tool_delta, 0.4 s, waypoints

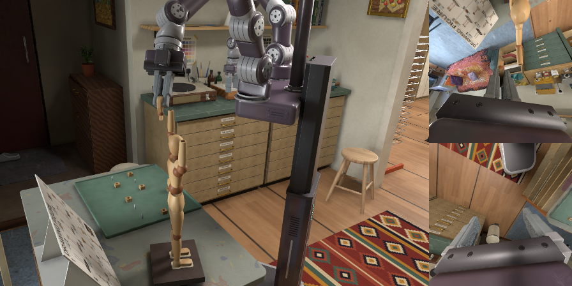R 108 440 1788, 0 100 0, -39 0 -92, 94. L -118 245 831, -6 84 -53, 99 -1 -13, 11. Base. Camera 799, 2 39 92, 100 -4 0

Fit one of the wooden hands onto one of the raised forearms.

R500500500 L470547529480501472496 B500500500
